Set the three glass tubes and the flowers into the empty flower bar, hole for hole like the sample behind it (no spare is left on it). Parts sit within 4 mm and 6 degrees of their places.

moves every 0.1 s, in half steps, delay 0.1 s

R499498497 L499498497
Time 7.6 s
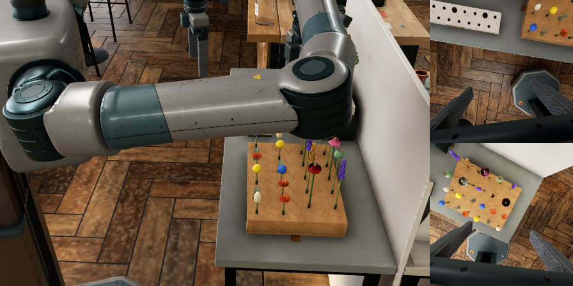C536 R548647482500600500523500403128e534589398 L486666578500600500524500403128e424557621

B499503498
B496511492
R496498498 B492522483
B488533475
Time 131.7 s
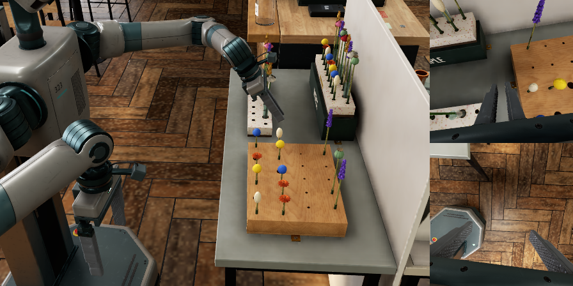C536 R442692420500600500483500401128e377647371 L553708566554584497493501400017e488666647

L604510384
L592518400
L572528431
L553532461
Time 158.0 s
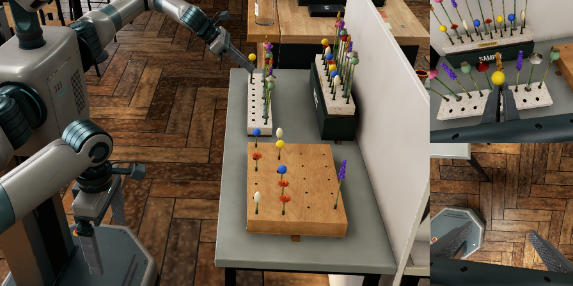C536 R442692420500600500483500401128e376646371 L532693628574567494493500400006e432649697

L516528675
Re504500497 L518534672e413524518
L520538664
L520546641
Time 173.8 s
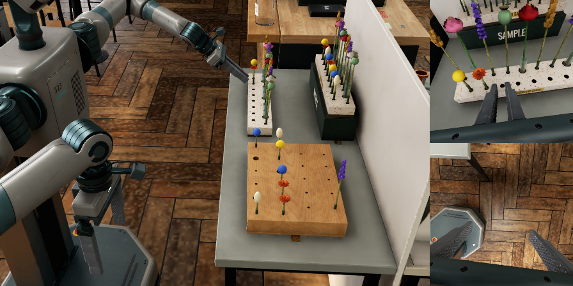C536 R442692420500600500483500401128e377647371 L529717648574567495493500400017e410655702

L496496322e658480455
Re497492501 L493494320e670478439
L488494320e677482420
L484494320e681484404
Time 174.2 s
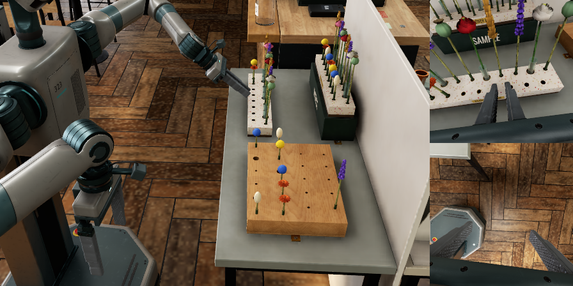C536 R442692420500600500483500401128e377647371 L529716620574567495493501400017e433653697

L478496322e680488388
L475494320e678494365
L472494321e672500346
L469492322e662500330
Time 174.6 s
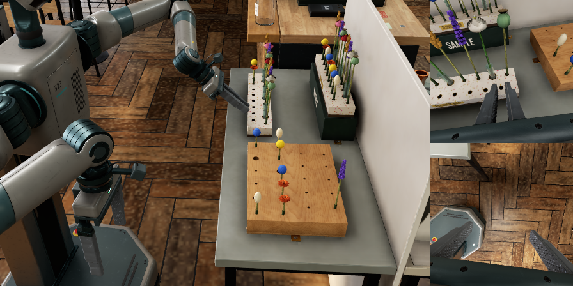C536 R442692420500600500483500401128e376646371 L526716592574567495493500400017e461651680

L469490322e647500314
L467490323e630504303
L467490323e611508296
L467488323e591508293
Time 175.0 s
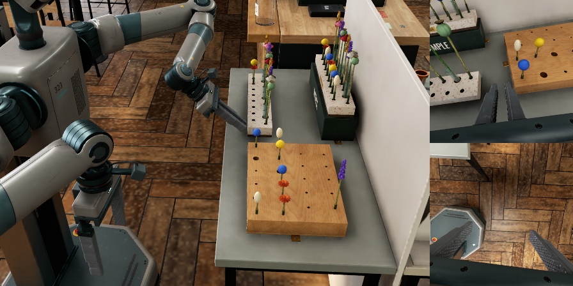C536 R442692420500600500483500401128e377647371 L521715564574567495493501400017e486651652

L469488322e573510293
L470488325e553508297
L473486324e535506301
L476486323e518486304
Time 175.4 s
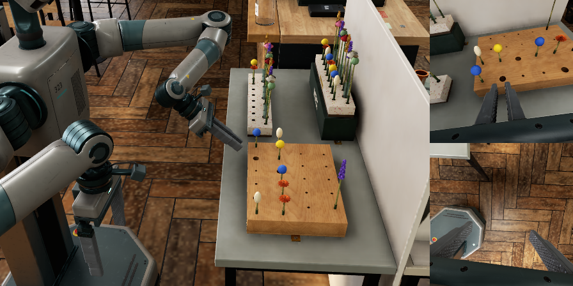C536 R442692420500600500483500401128e376646371 L517713535574567495493501400017e499652619

Re502500501 L478486322e506468307
L483486322e490470312
L489486323e479482325
L495492328e470500338
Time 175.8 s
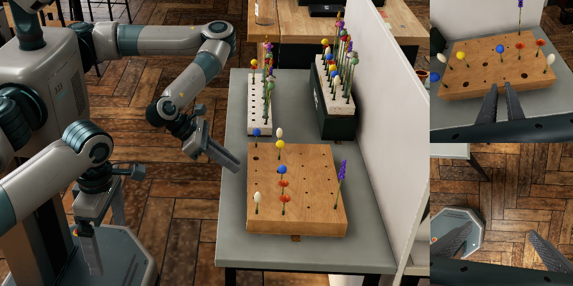C536 R442692420500600500483500401128e377647371 L514711507574567496493501400017e501649587

Re500496500 L505500344e469508364
L516506368
L524516410
L530522448
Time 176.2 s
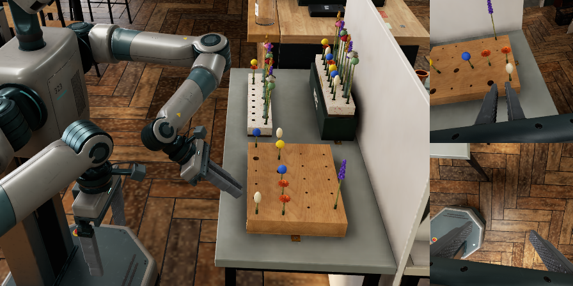C536 R442692420500600500483500401128e377646371 L515712482574567496493501400017e496649564

L524520478
hold
hold
hold
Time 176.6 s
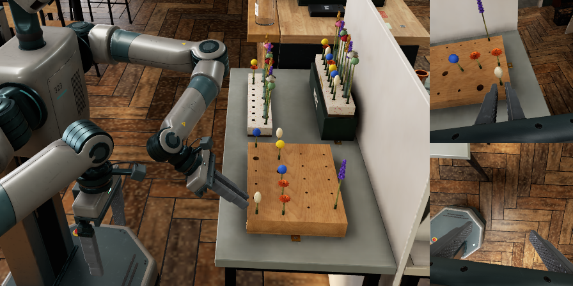C536 R442692420500600500483500401128e377646371 L518715477574567495493501400017e495651559

hold
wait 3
L500498504
hold
hold
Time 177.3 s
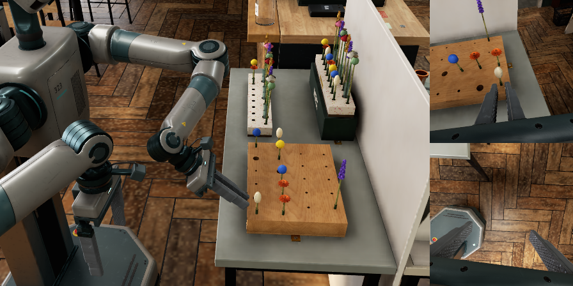C536 R442692420500600500483500401128e377646371 L518715477574567495493500400017e495652560

L498498504
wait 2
L514512503
L530526502
L542536501
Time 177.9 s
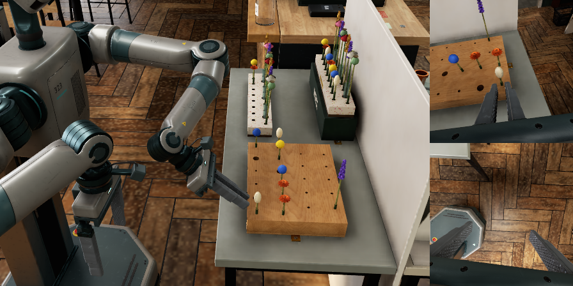C536 R442692420500600500483500401128e377646371 L519715478574567495493500400017e495652560

L540534500e500518500
L527526500
L515512501
L506504501
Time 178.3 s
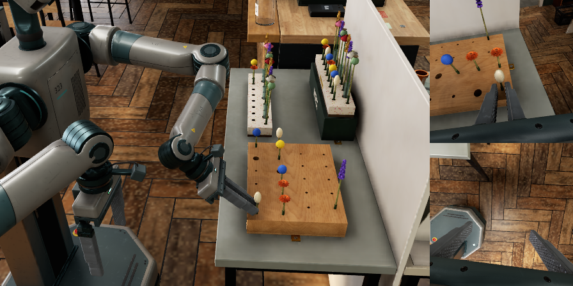C536 R442692420500600500483500401128e377646371 L525720478574567495493501400017e495655561

hold
hold
L499498502500500500491
hold
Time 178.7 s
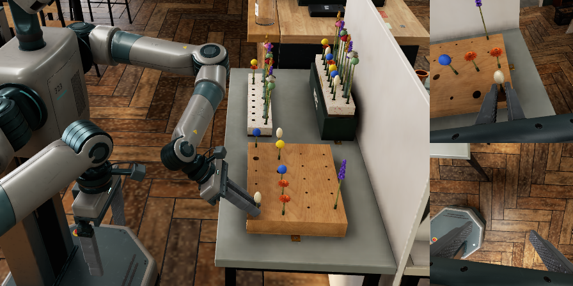C536 R442692420500600500483500401128e377646371 L526722477574567495493500400017e495655561

hold
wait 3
L499470502
L498440504
L498402504e502440510
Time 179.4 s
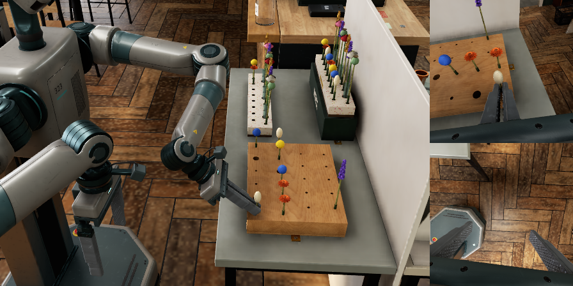C536 R442692420500600500483500401128e377646371 L526721477574567495493501400006e495655561

L496380512e502424514
L495376538
L491386573
L487412616
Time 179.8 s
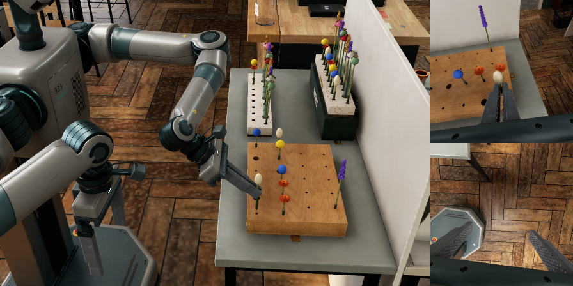C536 R442692420500600500483500401128e377646371 L526705479574567495492500400006e496644564

L485434649e521456633
L486456669e518466654
L488472679e510472665
L488486683e501488670
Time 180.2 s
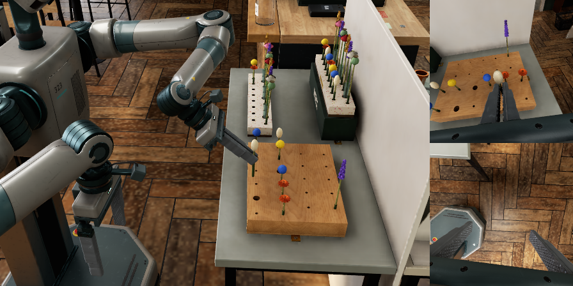C536 R442692420500600500483500401128e377646371 L524692499574567494492500400006e499636583

L491494685e490494678
L493498686e479502683
L498502686e465504690
L501506688e448510695
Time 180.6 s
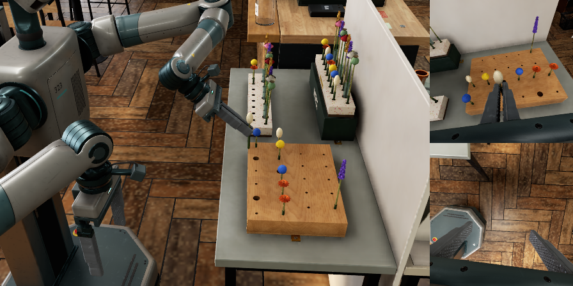C536 R442692420500600500483500401128e376646371 L523691527575566494492500400006e499634611

L506508688e431514700
L509510685e414522698
L512510684e394526697
L515510683e376528689
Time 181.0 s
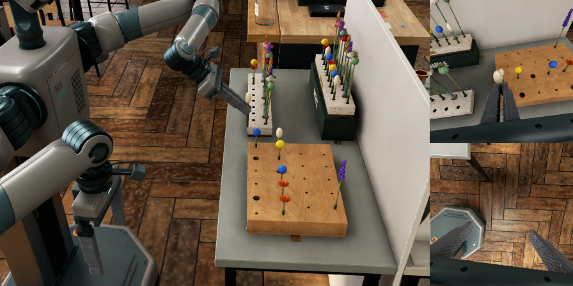C536 R442692420500600500483500401128e376646371 L524692557574567494492500400006e489636643

L515512681e360534681
L518512681e346540667
L520514681e334538652
L522514682e332540629
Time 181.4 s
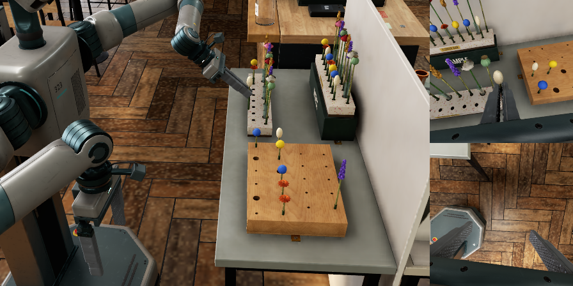C536 R442692420500600500483500401128e376646371 L527694585574567494492500400006e468641673

L522514682e329540612
L522514682e339540588
L522518682e347538572
L523522679
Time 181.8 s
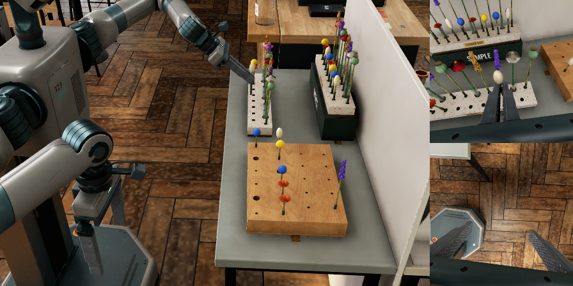C536 R442692420500600500483500401128e376646371 L531696614574567494492500400006e441647693

L522528673
L520538650
L514546621
L509552578
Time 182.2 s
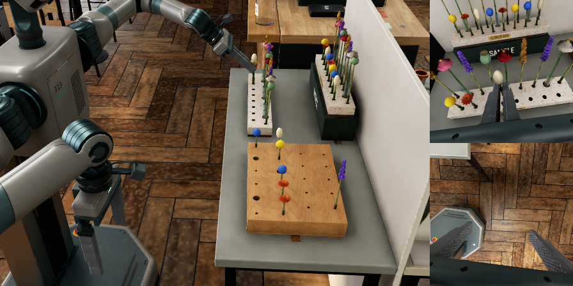C536 R442692420500600500483500401128e376646371 L535701641574567494492500400006e421652700

L502550541
L499536515
L498520504
hold
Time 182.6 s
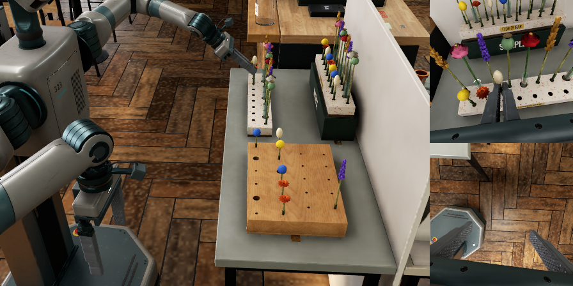C536 R442692420500600500483500401128e376646371 L536709651574567494492500400006e416654701

hold
L498498499
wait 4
L499496497
hold
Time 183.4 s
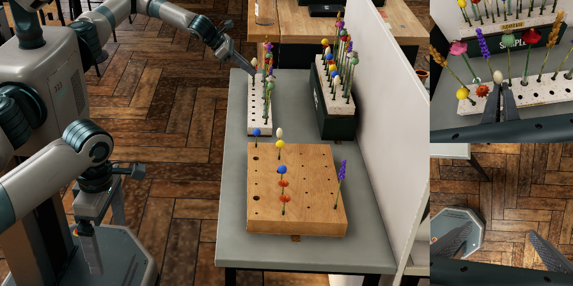C536 R442692420500600500483500401128e376646371 L536710651574567495493500400006e416654701

hold
hold
hold
L498508499501500498500
L498518499503500499500
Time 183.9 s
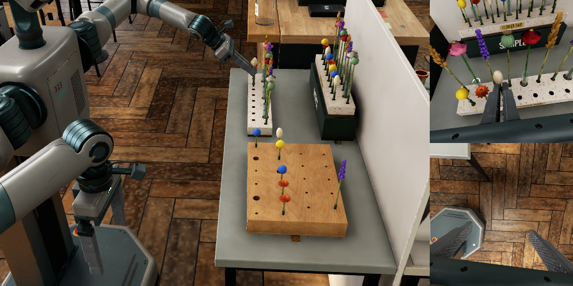C536 R442692420500600500483500401128e376646371 L536710651574567495493500400006e416654701

L498530499
L498538499503500499500
L497544501
L497544501
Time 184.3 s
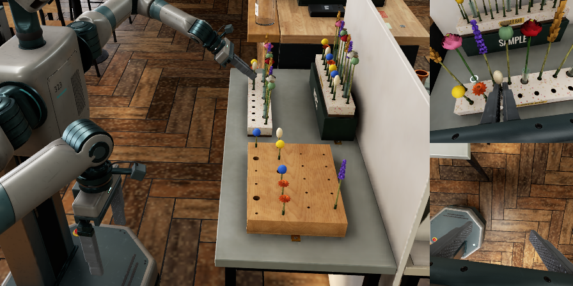C536 R442692420500600500483500401128e376646371 L536715651575567496493502400006e417654701

L497534501
L497522501
hold
L498504499500500500511
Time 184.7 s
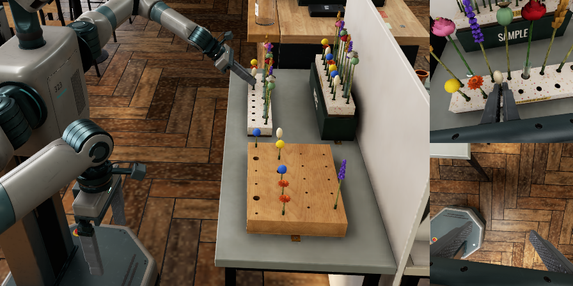C536 R442692420500600500483500401128e376646371 L536720651575566496493502400006e418654701

L498500499
hold
hold
hold
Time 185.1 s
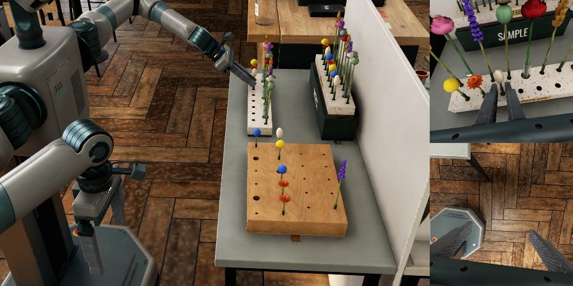C536 R442692420500600500483500401128e376646371 L536721651575566496493502400017e419655701

L496496500
L477488502
L456478498
L442470482
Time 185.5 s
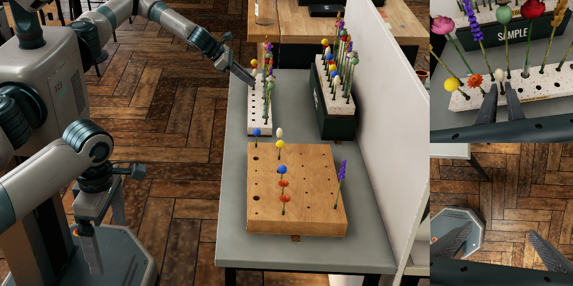C536 R442692420500600500483500401128e376646371 L535720651575566496493502400017e418655701

L441466457
L454466413
L470468371
Re501500503 L485474341e625488468
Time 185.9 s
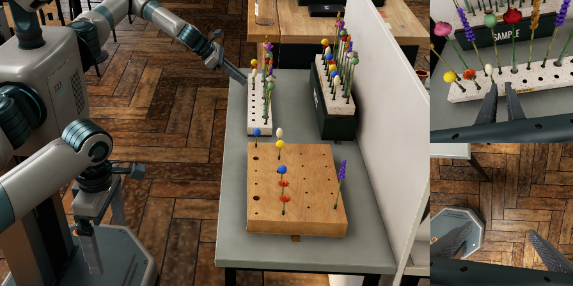C536 R442692420500600500483500401128e376646371 L526715643575566496493502400017e413654702

L494478327e658484451
L498482323498500499500e679480430
L499486321e688480412
L497490320e693480388
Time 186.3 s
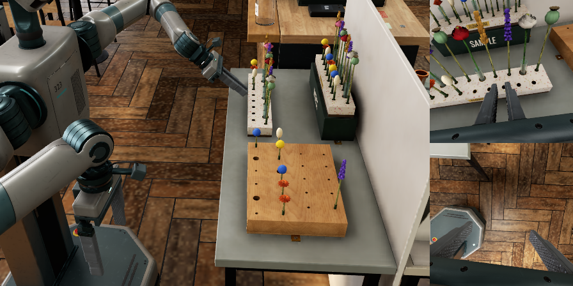C536 R442692420500600500483500401128e377646371 L526712616575566496493502400017e435652696

Re502498501 L497490320
L494492318
L491492319497500501500
L483500322
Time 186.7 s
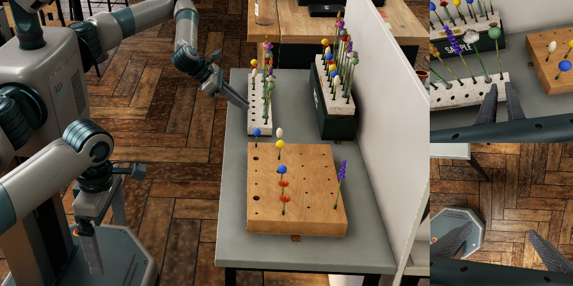C536 R442692420500600500483500401128e377646371 L525711587575566496493501400017e466649676

L477502328
L476506350e603514337
L482508378e575514361
L495514420e545512408
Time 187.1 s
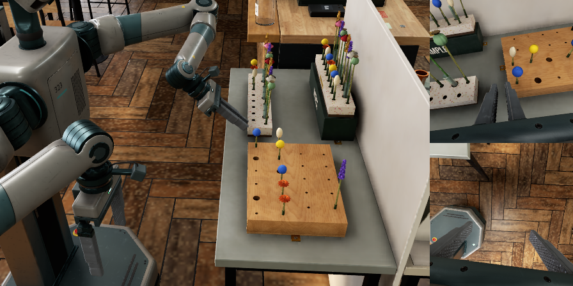C536 R442692420500600500483500401128e376646371 L523712561574567495493500400017e488650648

L507518454e525512450
L510516480
hold
L503502499500502500500
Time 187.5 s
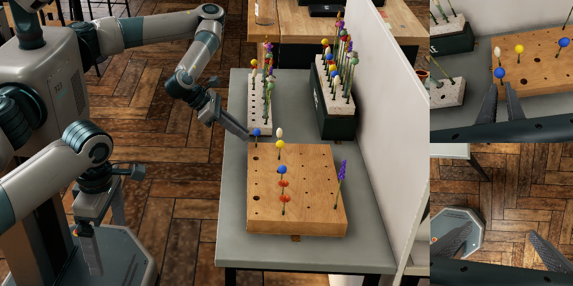C536 R442692420500600500483500401128e376646371 L523714553574567495493500400017e494652636

hold
hold
hold
hold
hold
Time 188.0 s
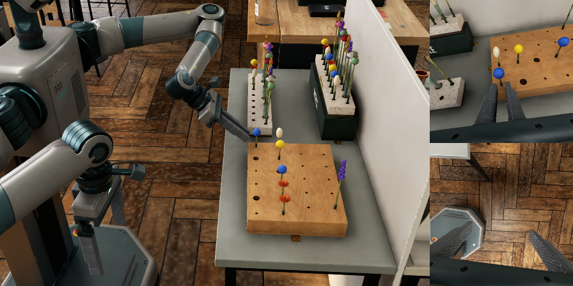C536 R442692420500600500483500401128e376646371 L524715552574567495493501400017e494652636

L498500504
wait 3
L514514503
L530528502
L539538502
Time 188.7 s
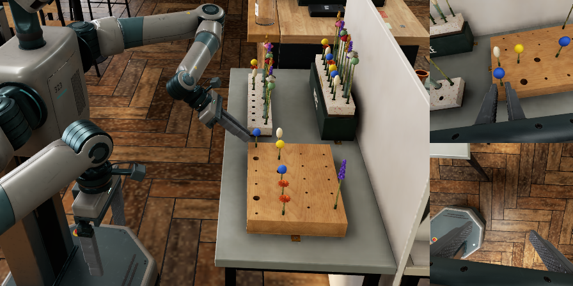C536 R442692420500600500483500401128e376646371 L525716553574567495493501400017e494653637

L540536500
L529526501
L518514500
hold
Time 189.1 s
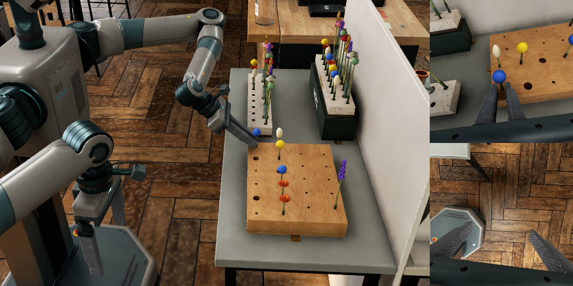C536 R442692420500600500483500401128e376646371 L530721552574567495493501400017e493656637

hold
hold
L499500502500500500490
hold
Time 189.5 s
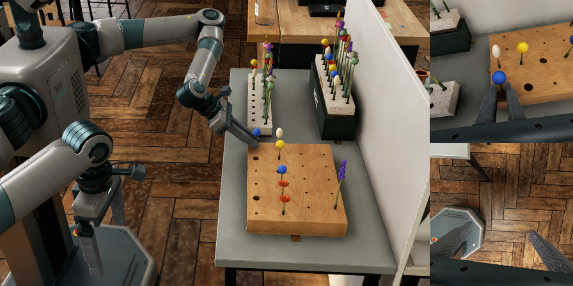C536 R442692420500600500483500401128e376646371 L531722552574567495493501400012e493657637

hold
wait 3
L496476503e501480498
L498448504e500464500
L498408504e497436505
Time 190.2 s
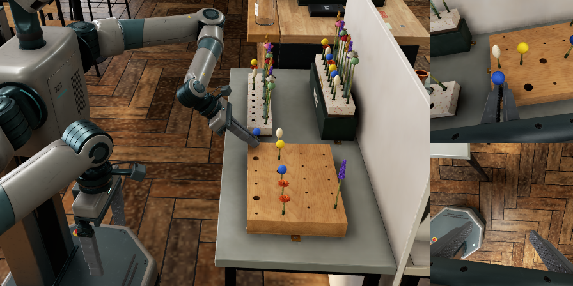C536 R442692420500600500483500401128e376646371 L531721552574567495493501400006e493657637

L499382506e492424516
L497376523e481418533
L496386549
L496406589
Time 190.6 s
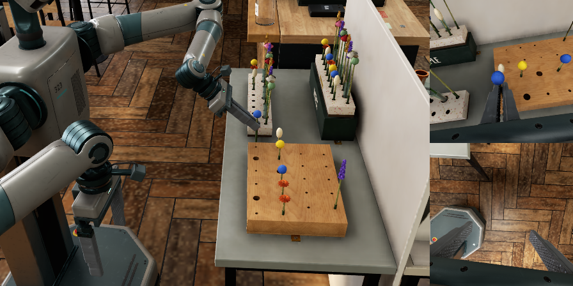C536 R442692420500600500483500401128e376646371 L531704554574567495492501400006e492646639

L495430623
L496456649e399488646
L495474660e382504654
L497490665e367518653
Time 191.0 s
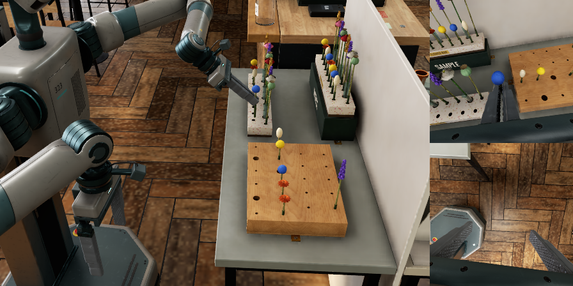C536 R442692420500600500483500401128e376646371 L531693573574567495492501400006e481639657

L497502665e356528643
L500512667e350536629
L503518666e347540612
L506524665e344540599
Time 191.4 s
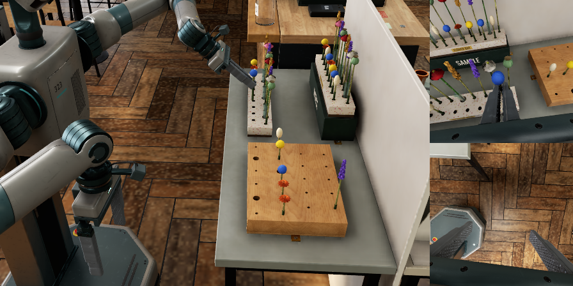C536 R442692420500600500483500401128e376646371 L531693599574567494492500400006e459643681

L508528665
L513534660
L517540651
L518550627
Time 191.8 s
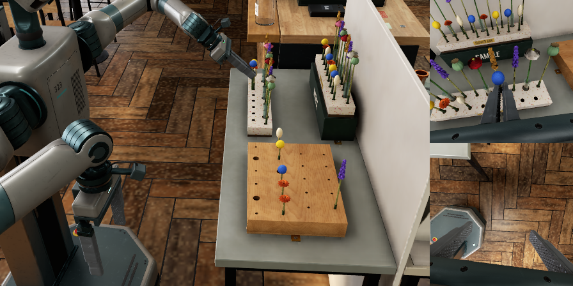C536 R442692420500600500483500401128e376646371 L533697621574567494492500400006e435649695

L514554598
L508554560
L503550530
L501534512
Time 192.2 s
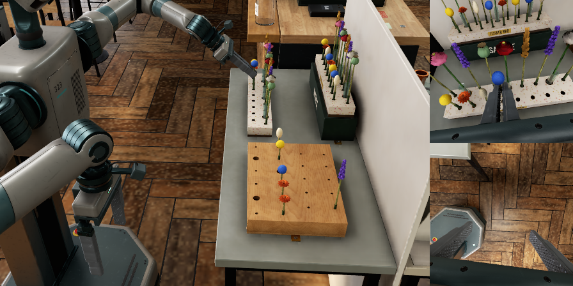C536 R442692420500600500483500401128e376646371 L536707639574567495492500400006e423653700

hold
hold
hold
hold
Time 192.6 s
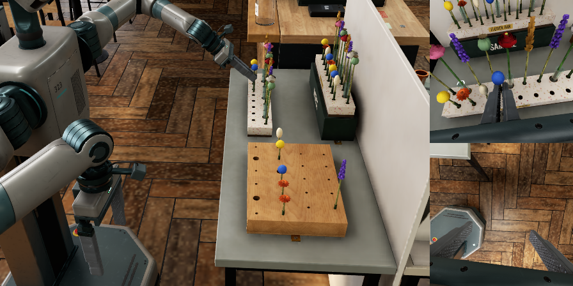C536 R442692420500600500483500401128e376646371 L536710640574567495493501400006e423653700

hold
hold
L498498499
L497498496
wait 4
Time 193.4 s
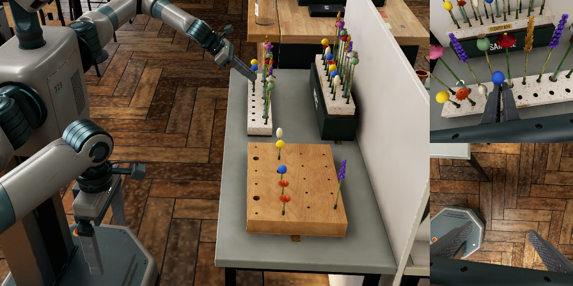C536 R442692420500600500483500401128e376646371 L536710640574567495493501400006e423653700

L498506499
L498516499503500499500
L498530499
L498538499
L499542502
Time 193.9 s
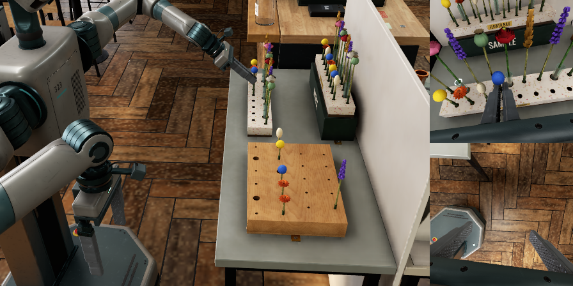C536 R442692420500600500483500401128e376646371 L536713640574567495492502400006e424653700

L499542502
L499532502
L497522501
L498510499
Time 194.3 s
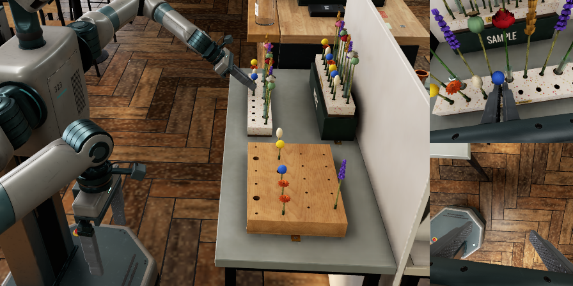C536 R442692420500600500483500401128e376646371 L536720640574567496493502400006e425654699

L498504499500500500511
hold
hold
hold
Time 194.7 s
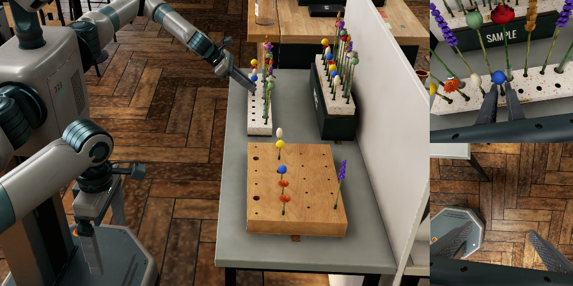C536 R442692420500600500483500401128e376646371 L536721640574567496493502400017e425655699

hold
hold
hold
L479488501
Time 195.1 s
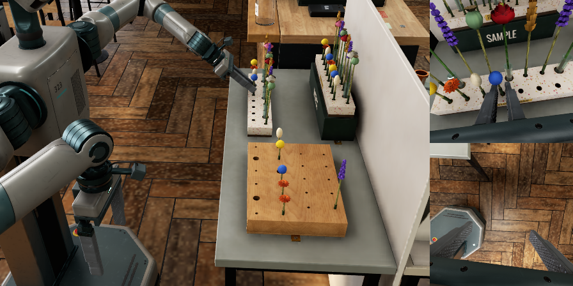C536 R442692420500600500483500401128e376646371 L536721640574567496493502400017e425655699

L461480498
L448474488
L450474466
L461478425
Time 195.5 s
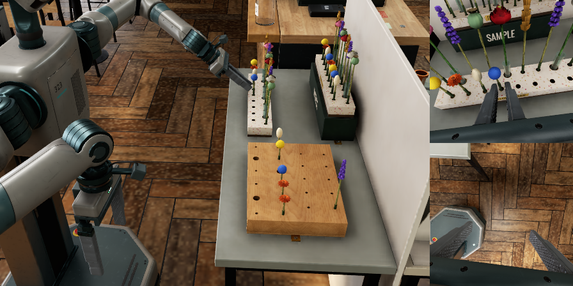C536 R442692420500600500483500401128e376646371 L530718639574567496493502400017e422654700

L473482387e587492474
L485486354e632490454
L490486339e661486435
L495486333e677488411
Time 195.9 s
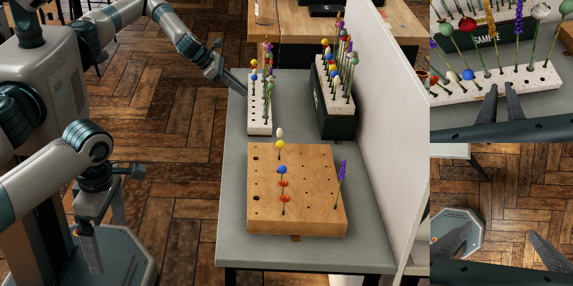C536 R442692420500600500483500401128e376646371 L526716621574567496493502400017e431654697

L499486330e682492393
L502486329e680494375
L500488328e671496357
L500488328e660494342
